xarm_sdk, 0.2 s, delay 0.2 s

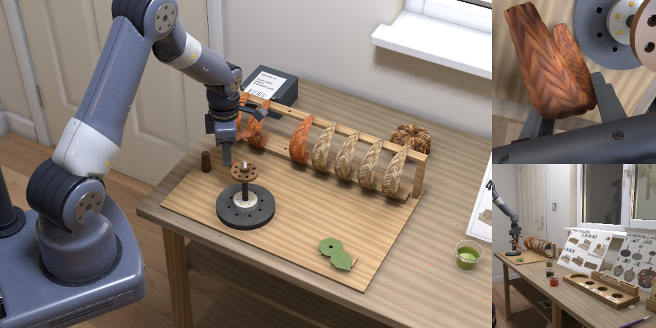R 463 207 848, 0 -1 -100, -36 -93 1, 40. Base. Camera -55 -1100 2115, 29 67 -68, 91 -41 -2
arm.set_servo_cartesian([463.0, 207.2, 847.9, 179.7, -0.2, -20.9])
arm.set_gripper_position(308)
base.move(0.0, 0.0, 0.0)

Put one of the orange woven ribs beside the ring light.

arm.set_servo_cartesian([408.4, 203.7, 848.8, 179.7, 0.0, -53.1])
arm.set_gripper_position(233)
base.move(0.1, -0.1, 0.0)
